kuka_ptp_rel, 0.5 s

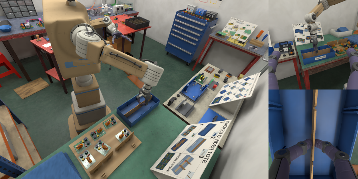R joints 77 45 -112 92 -61 -6 28, 334 -336 55, -9 3 -100, -31 95 6, 0, tips 0 -8 146, 0 7 146. L joints 24 40 -19 102 -65 32 126, 348 107 325, 0 -100 -7, -100 0 -1, 126, tips 0 75 146, 0 -74 147. Torso joints 613. Base. Camera -58 -823 812, 38 59 -71, 89 -43 12

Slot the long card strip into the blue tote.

R: GRIP(16.3)
R: SET_thumb({thumb_x 0.0, thumb_y -9.4, thumb_z 0.8})
R: SET_index({index_x 0.0, index_y 10.9, index_z 0.9})
